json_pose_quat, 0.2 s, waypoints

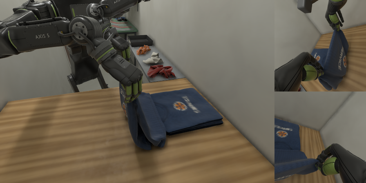R 635 -129 271, 6 3 -100, 89 45 7, 0, tips 19 42 123, 23 57 127, 8 49 127, -12 47 121, -28 50 109. L 431 -28 270, 7 3 -100, -93 -37 -7, 0, tips 14 -47 124, 16 -62 127, 4 -59 126, -12 -48 120, -28 -53 109. Base. Camera 893 -336 547, -58 52 -62, 66 75 2
{"right": {"position": [0.635, -0.129, 0.271], "rotation": [0.018, 0.524, 0.851, 0.029], "gripper": 0.000, "thumb": [0.019, 0.042, 0.123], "index": [0.023, 0.057, 0.127], "middle": [0.008, 0.049, 0.127], "ring": [-0.012, 0.047, 0.121], "little": [-0.028, 0.050, 0.109]}, "left": {"position": [0.431, -0.028, 0.270], "rotation": [0.032, -0.826, 0.562, -0.020], "gripper": 0.000, "thumb": [0.014, -0.047, 0.124], "index": [0.016, -0.062, 0.127], "middle": [0.004, -0.059, 0.126], "ring": [-0.012, -0.048, 0.120], "little": [-0.028, -0.053, 0.109]}, "base": [0.000, 0.000, 0.000]}

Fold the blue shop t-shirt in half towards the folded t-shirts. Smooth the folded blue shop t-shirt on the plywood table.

{"right": {"position": [0.626, -0.144, 0.256], "rotation": [0.017, 0.524, 0.851, 0.028], "thumb": [0.019, 0.073, 0.107], "index": [0.019, 0.034, 0.117], "middle": [0.005, 0.037, 0.120], "ring": [-0.012, 0.048, 0.121], "little": [-0.028, 0.049, 0.109]}, "left": {"position": [0.423, -0.043, 0.256], "rotation": [0.031, -0.827, 0.561, -0.020], "thumb": [0.020, -0.080, 0.106], "index": [0.019, -0.037, 0.117], "middle": [0.005, -0.047, 0.121]}}
